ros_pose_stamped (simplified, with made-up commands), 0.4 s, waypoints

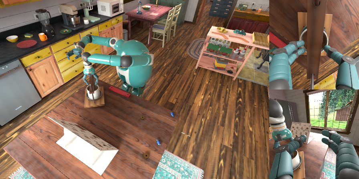R 537 -163 1247, 73 68 1, 68 -73 3, 40, tips 0 -29 146, 12 28 147, -12 28 147. L 517 56 1093, 6 9 -99, 84 -54 0, 51, tips 0 34 145, 12 -33 147, -12 -33 146. Base. Camera 944 973 1898, -53 -51 -67, -71 70 3
right_pose: {position: {x: 0.5370, y: -0.1631, z: 1.2469}, orientation: {x: -0.650, y: -0.265, z: -0.666, w: 0.252}}
right_gripper: {position: 0.0396}
right_thumb: {thumb_x: 0.0000, thumb_y: -0.0288, thumb_z: 0.1455}
right_index: {index_x: 0.0115, index_y: 0.0277, index_z: 0.1466}
right_middle: {middle_x: -0.0115, middle_y: 0.0281, middle_z: 0.1468}
left_pose: {position: {x: 0.5171, y: 0.0558, z: 1.0934}, orientation: {x: -0.875, y: -0.481, z: -0.048, w: 0.026}}
left_gripper: {position: 0.0505}
left_thumb: {thumb_x: 0.0000, thumb_y: 0.0345, thumb_z: 0.1452}
left_index: {index_x: 0.0115, index_y: -0.0331, index_z: 0.1468}
left_middle: {middle_x: -0.0115, middle_y: -0.0332, middle_z: 0.1463}
base: {forward: 0.0000, left: 0.0000, turn_left: 0.000}

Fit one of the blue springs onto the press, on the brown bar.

right_pose: {position: {x: 0.5372, y: -0.1632, z: 1.2465}, orientation: {x: -0.650, y: -0.265, z: -0.666, w: 0.252}}
right_gripper: {position: 0.0404}
right_thumb: {thumb_x: 0.0000, thumb_y: -0.0290, thumb_z: 0.1455}
right_index: {index_x: 0.0115, index_y: 0.0276, index_z: 0.1465}
right_middle: {middle_x: -0.0115, middle_y: 0.0282, middle_z: 0.1468}
left_pose: {position: {x: 0.5145, y: 0.0642, z: 1.1457}, orientation: {x: -0.857, y: -0.512, z: -0.054, w: 0.024}}
left_gripper: {position: 0.0513}
left_thumb: {thumb_x: 0.0000, thumb_y: 0.0348, thumb_z: 0.1447}
left_index: {index_x: 0.0115, index_y: -0.0335, index_z: 0.1469}
left_middle: {middle_x: -0.0115, middle_y: -0.0336, middle_z: 0.1468}
base: {forward: 0.0001, left: -0.0001, turn_left: 0.000}
